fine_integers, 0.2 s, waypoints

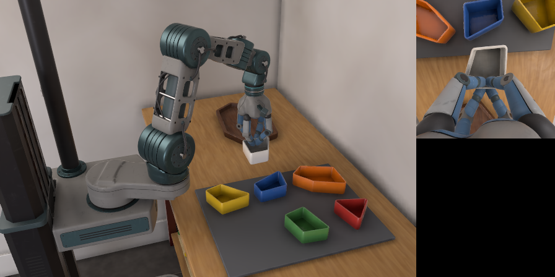R 516 101 113, -1 -8 -100, -67 74 -5, 5, tips 0 -12 155, 11 0 156, 0 12 156, -12 0 156. Base. Camera 108 -991 834, 20 83 -52, 97 -25 -4
51611,10081,11338,11092,-28922,1144,484,0,-1164,15547,1138,0,15642,0,1220,15612,-1196,0,15632,0,0,0

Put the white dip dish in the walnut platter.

54228,16219,11327,12019,-28704,1125,0,0,1119,13962,-2550,0,12648,0,-2361,12820,2487,0,12648,7,0,2
